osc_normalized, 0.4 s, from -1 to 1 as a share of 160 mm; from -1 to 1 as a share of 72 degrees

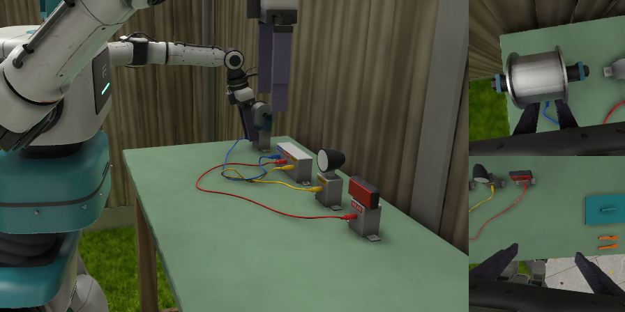R 437 -145 1181, 0 0 -100, 0 -100 0, 128. L 513 600 887, 24 5 -97, 21 -98 0, 31. Base. Camera 288 -947 1350, 11 94 -32, 99 -11 1

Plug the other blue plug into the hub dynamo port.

[0.000, 0.000, 0.000, 0.000, 0.000, 0.000, -1.00, -0.046, -0.004, 0.150, 0.000, 0.000, 0.000, 0.52, 0.000, 0.000, 0.000]
